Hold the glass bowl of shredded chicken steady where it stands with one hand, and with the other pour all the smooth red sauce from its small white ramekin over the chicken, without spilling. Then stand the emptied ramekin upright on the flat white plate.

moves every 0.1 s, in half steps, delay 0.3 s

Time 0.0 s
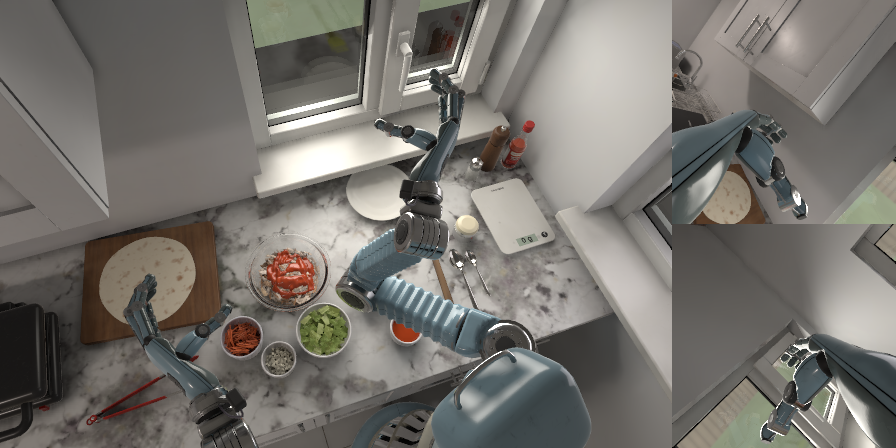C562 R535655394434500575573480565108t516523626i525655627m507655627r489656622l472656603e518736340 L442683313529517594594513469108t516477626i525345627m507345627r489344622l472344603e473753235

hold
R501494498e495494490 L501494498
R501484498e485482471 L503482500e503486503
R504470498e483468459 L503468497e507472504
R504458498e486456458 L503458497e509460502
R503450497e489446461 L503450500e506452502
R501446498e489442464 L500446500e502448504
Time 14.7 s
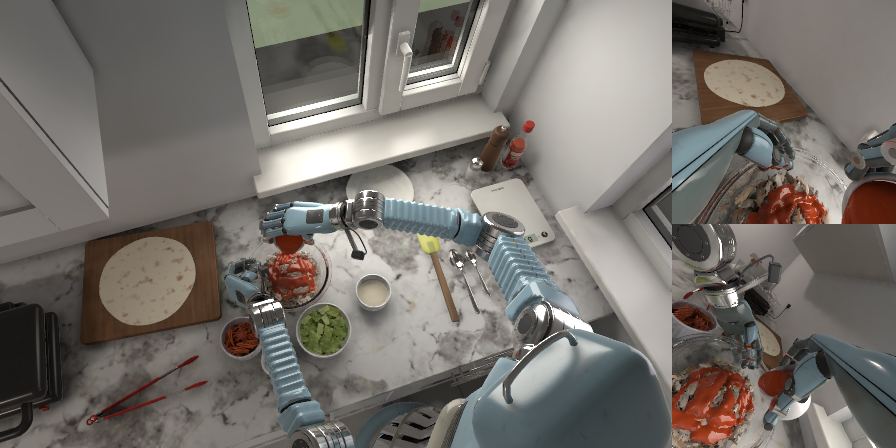C562 R475760379485598514401485499083t517536629i525636627m506635627r489632622l472631606e592729365 L450780369543551575588459477001t517419625i525403626m507400626r489399623l472401606e497728258

R500500484522476506500
R503500484523478507500
R505500485523478507500
R506500487522478508500
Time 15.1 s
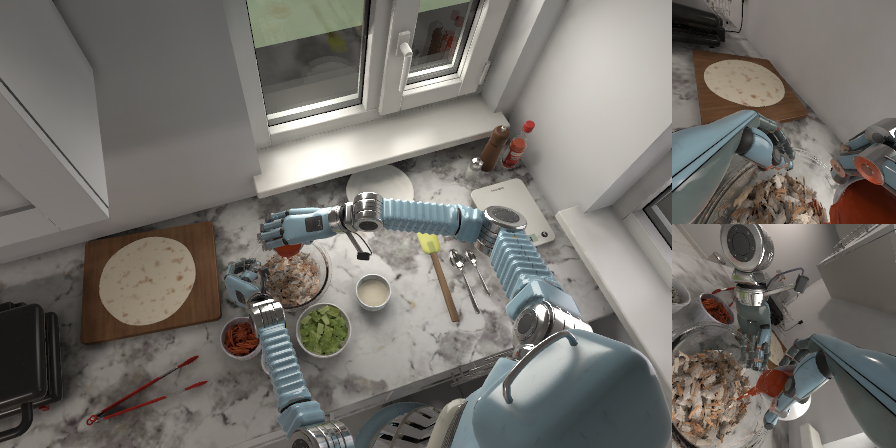C562 R473761376478593530404486475082t517537630i525636627m506635627r489632622l472631606e593725367 L450780369543551575588459477001t517419625i525403626m507400626r489399623l472401606e497728258

R507500485521478510500
R509502484522478511500e514496502 Lm499504499r500502499l500501500
R509502487524478512500e516498500
R512502486522478511500
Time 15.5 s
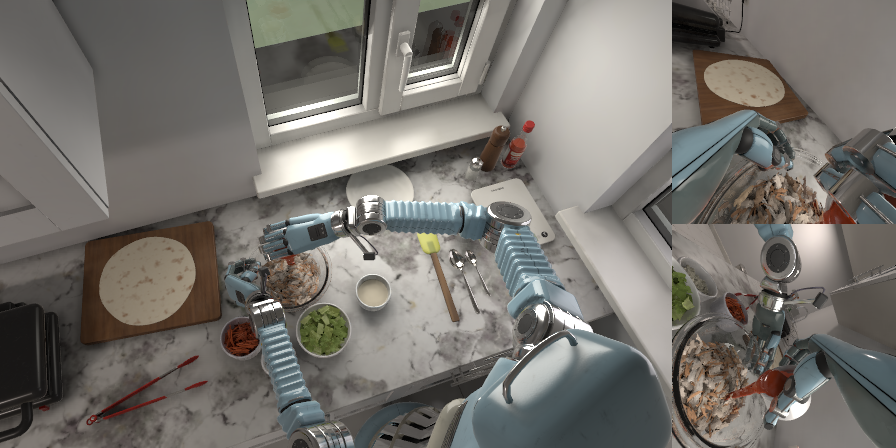C562 R474761374468586540410486459082t517537630i525636627m506635627r489632622l472631606e595723368 L450780369543551575588459477001t517419625i525403626m507400626r489399623l472401606e497728258

R512502486524480512500
R513504488524482515500
R515502489524482518500
R516504490524482518500
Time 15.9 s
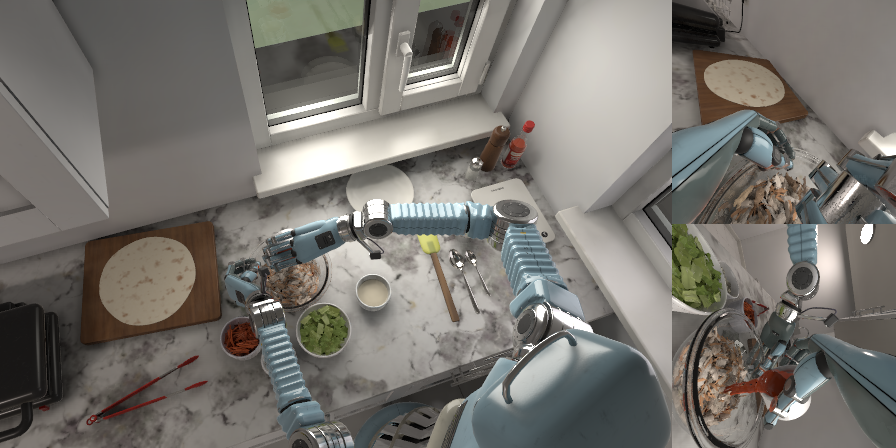C562 R475761371452573548421487440082t517537630i525636627m506635627r489632622l472631606e600723368 L450780369543551575588459476001t517419625i525403626m506400627r489400623l472402606e497729258

R515504489525482519500
R515504489526484522500
R514504491524486524500
R514506493524488524500
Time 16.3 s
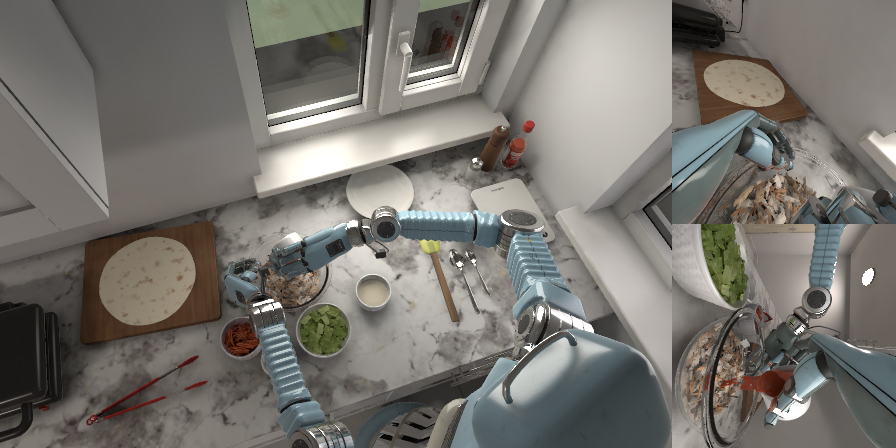C562 R477761369436556552432489428082t517537630i525636627m506635627r489632622l472631606e604732361 L450780369543551575588459476001t517419625i525403626m506400627r489400623l472402606e497729258

R512506492524490524500
R509504492521492521500
R507502495517494517500
R505500497509496511500
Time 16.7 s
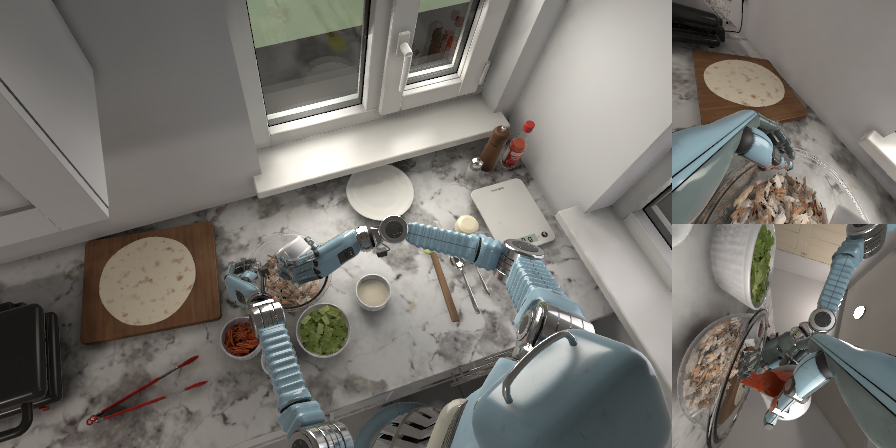C562 R480761367422534553442492419082t517537630i525636627m506635627r489632622l472631606e606745349 L450780369543551575588459476001t517419625i525403626m506400627r489400623l472402606e497729258

hold
Rt499509501
hold
hold
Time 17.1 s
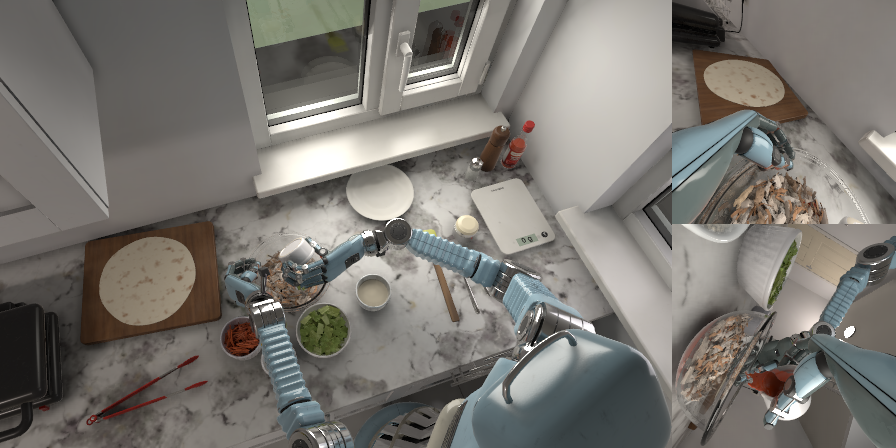C562 R481761366417519552446494416082t517537630i525636627m506635627r489632622l472631606e605749344 L450780369543551575588459476001t517419625i525403626m506400627r489400623l472402606e497729258

hold
hold
hold
hold
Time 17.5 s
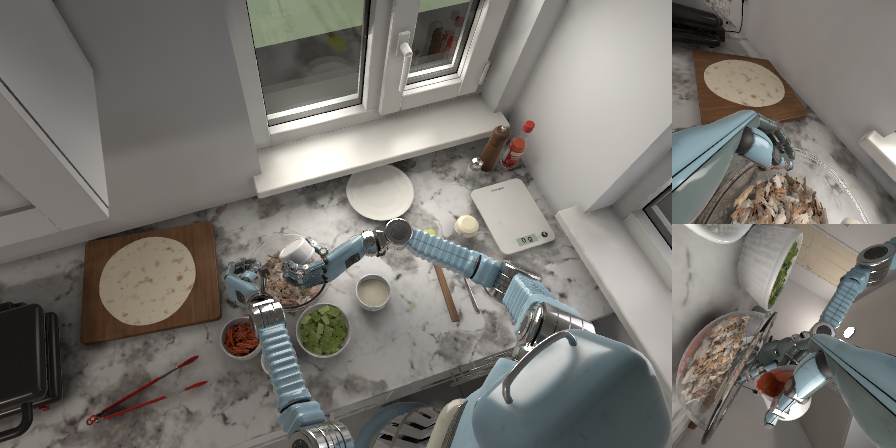C562 R481761366417520552446494416081t516538630i525635627m506635627r489632622l472631606e605749344 L450780369543551575588459476001t517419625i525403626m506400627r489400623l472402606e497729258

hold
hold
hold
hold
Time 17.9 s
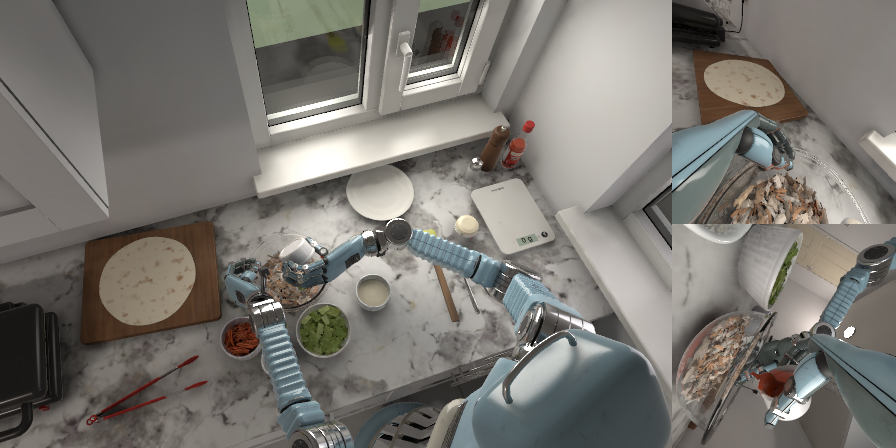C562 R481761366417520552446495416081t516538630i525635627m506635627r489632622l472631606e605749344 L450780369543551575588459476001t517419625i525403626m506400627r489400623l472402606e497729258

hold
hold
hold
hold
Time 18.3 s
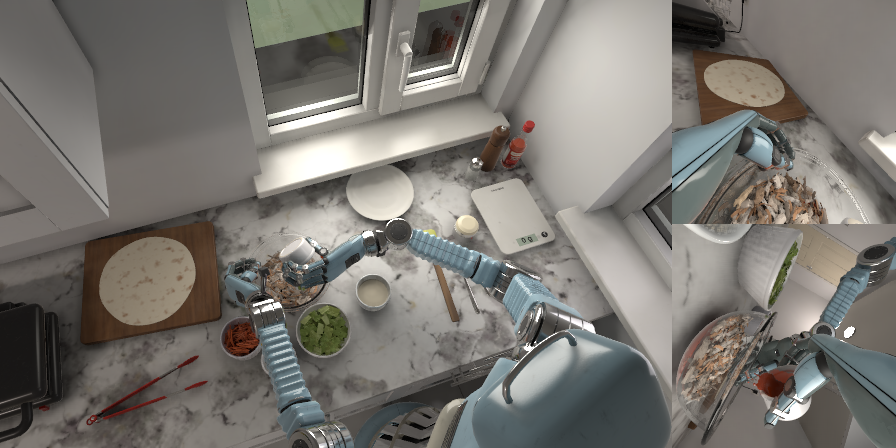C562 R481761366417520552446495416081t516538630i525635627m506635627r489632622l472631606e605749344 L450780369543551575588459476001t517419625i525403626m506400627r489400623l472402606e497729258

hold
hold
hold
hold
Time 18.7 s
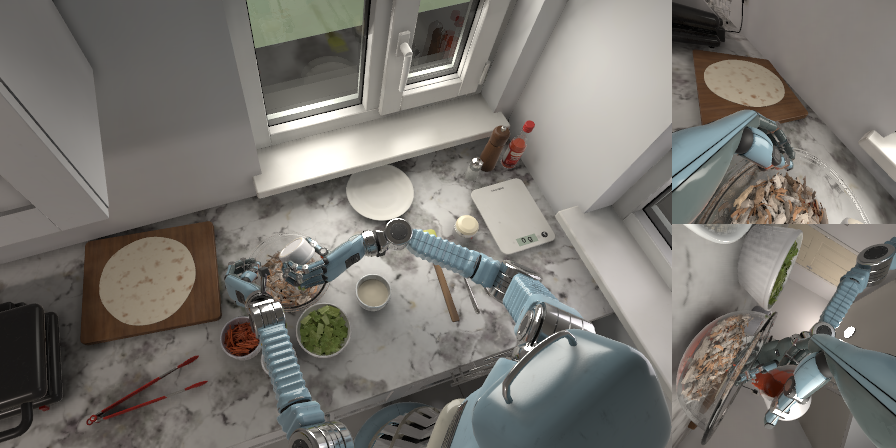C562 R481761366417520552446495416081t516538630i525635627m506635627r489632622l472631606e605749344 L450780369543551575588459476001t517419625i525403626m506400627r489400623l472402606e497729258

hold
hold
hold
hold
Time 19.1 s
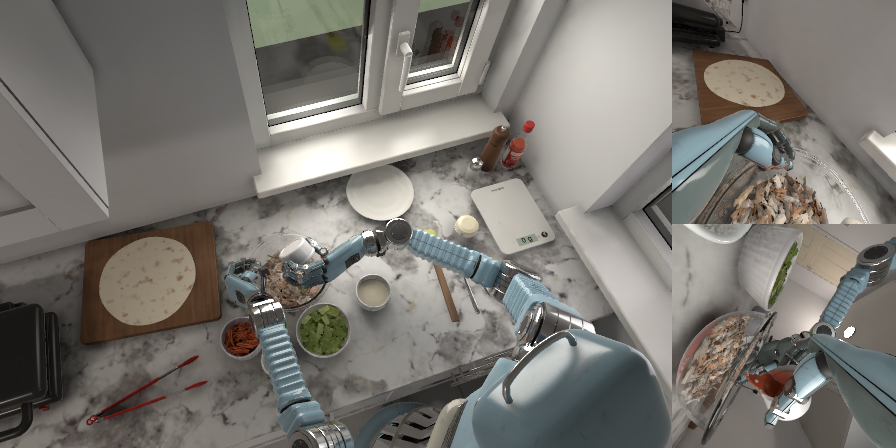C562 R481761366417520552446495416081t516538630i525635627m506635627r489632622l472631606e605749344 L450780369543551575588459476001t517419625i525403626m506400627r489400623l472402606e497729258

hold
hold
hold
hold
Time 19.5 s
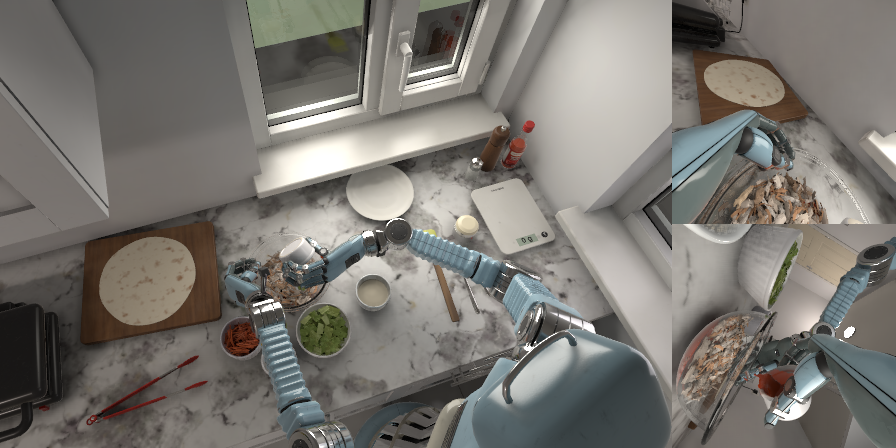C562 R481761366417520552446495416081t516538630i525635627m506635627r489632622l472631606e605749344 L450780369543551575588459476001t517419625i525403626m506400627r489400623l472402606e497729258

hold
hold
hold
hold
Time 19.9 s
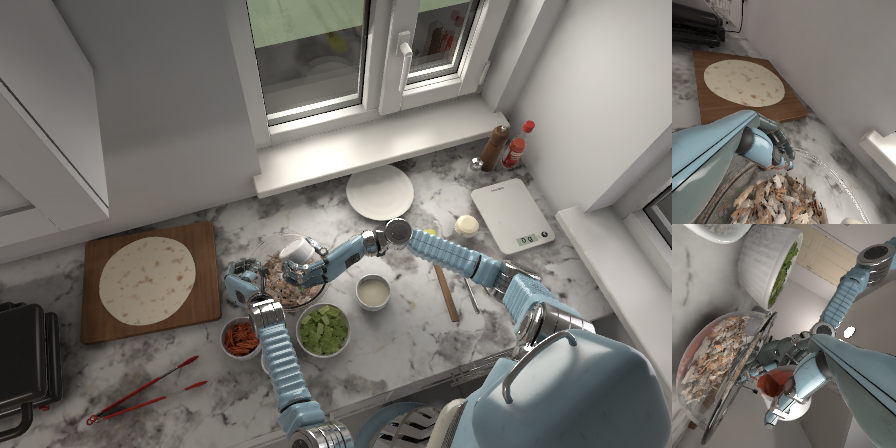C562 R481761366417520552446495416081t516538630i525635627m506635627r489632622l472631606e605749344 L450780369543551575588459476001t517419625i525403626m506400627r489400623l472402606e497729258

hold
hold
Lt501492496m500503499
hold
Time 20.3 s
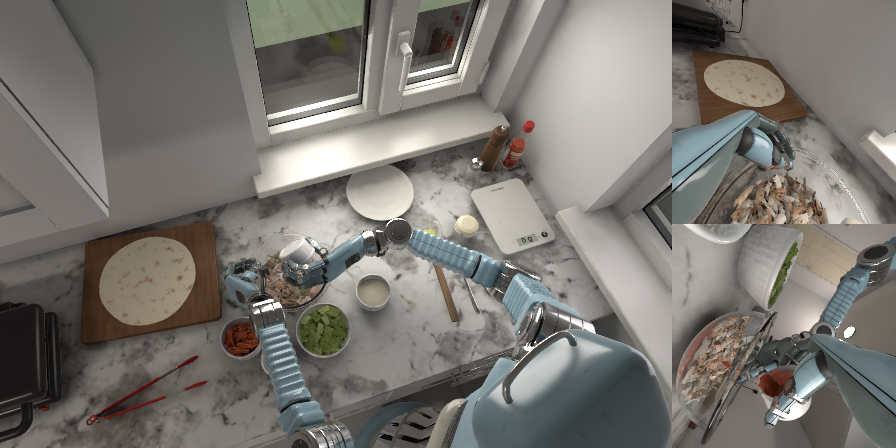C562 R481761366417520552446495416081t516538630i525635627m506635627r489632622l472631606e605749344 L450780369543551575588459476001t517419625i525403626m506400627r489400623l472402606e497729258

hold
hold
hold
hold
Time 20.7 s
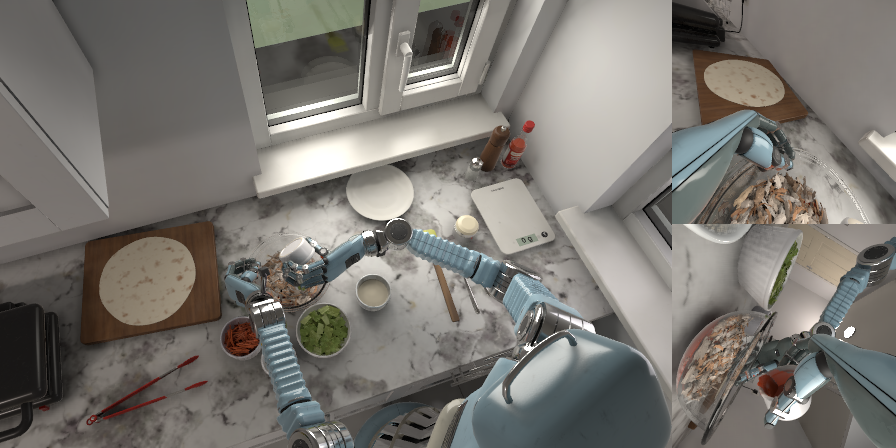C562 R481761366417520552446495416081t516538630i525635627m506635627r489632622l472631606e605749344 L451780369543551575588459476001t517418625i525403626m506399627r489400622l472402606e497729258

hold
hold
hold
hold
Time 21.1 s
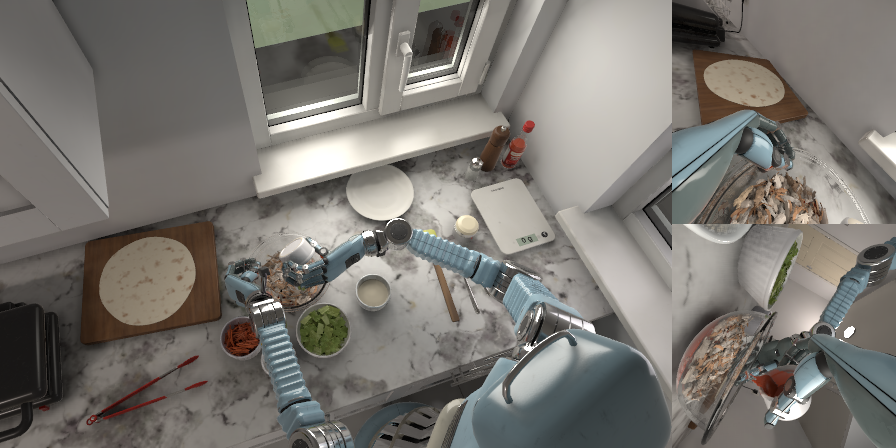C562 R481761366417520552446495416081t516538630i525635627m506635627r489632622l472631606e605749344 L451780369543551575588459476001t517418625i525403626m506399627r489400622l472402606e497729258

hold
hold
hold
hold
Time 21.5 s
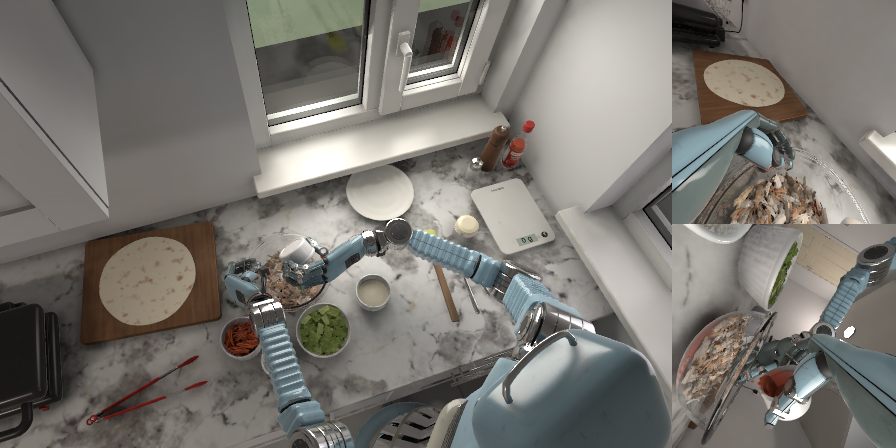C562 R481761366417520552446495416081t516538630i525635627m506635627r489632622l472631606e605749344 L451780369543551575588459476001t517418625i525403626m506399627r489400622l472402606e497729258

hold
hold
hold
hold
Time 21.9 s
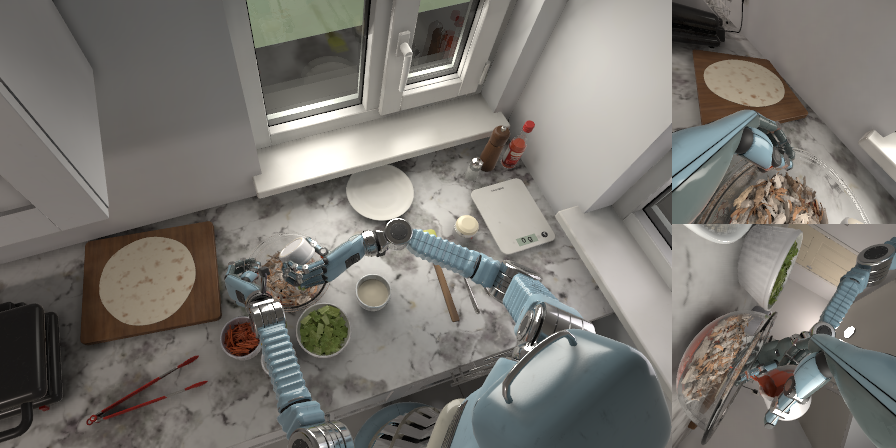C562 R481761366417520552446495416081t516538630i525635627m506635627r489632622l472631606e605749344 L451780369543551575588459476001t517418625i525403626m506399627r489400622l472402606e497729258

hold
hold
hold
hold
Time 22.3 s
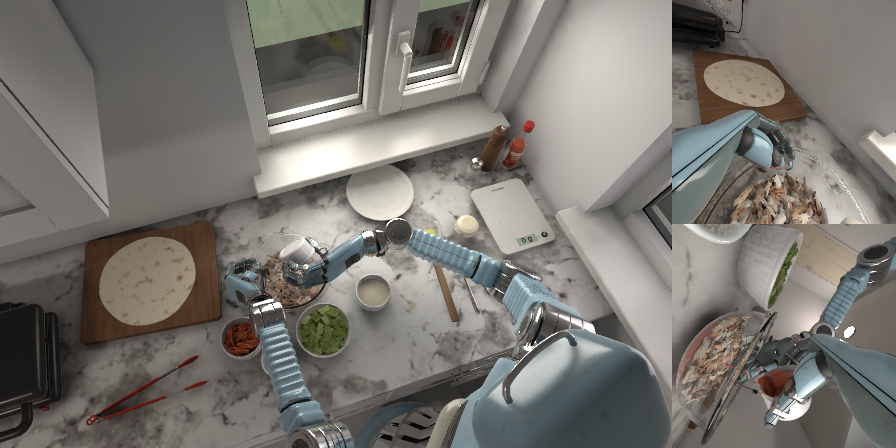C562 R481761366417520552446495416081t516538630i525635627m506635627r489632622l472631606e605749344 L451780369543551575588459476001t517418625i525403626m506399627r489400622l472402606e497729258

hold
hold
hold
hold
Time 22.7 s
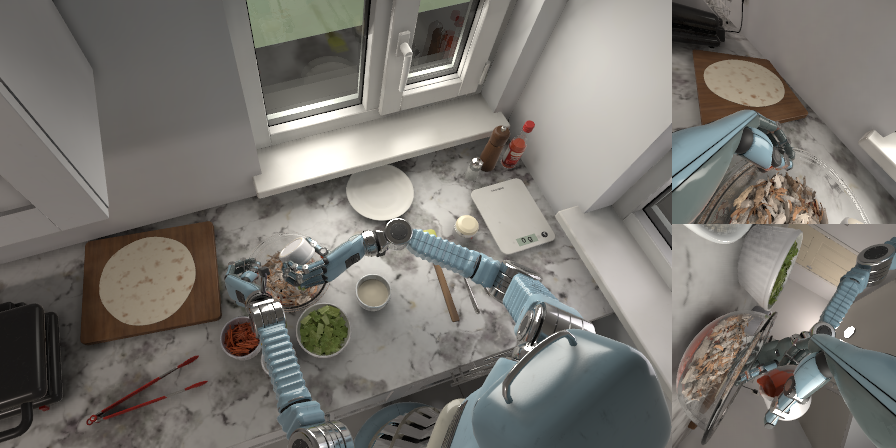C562 R481761366417520552446495416081t516538630i525635627m506635627r489632622l472631606e605749344 L451780369543551575588459476001t517418625i525403626m506399627r489400622l472402606e497729258

hold
hold
hold
hold
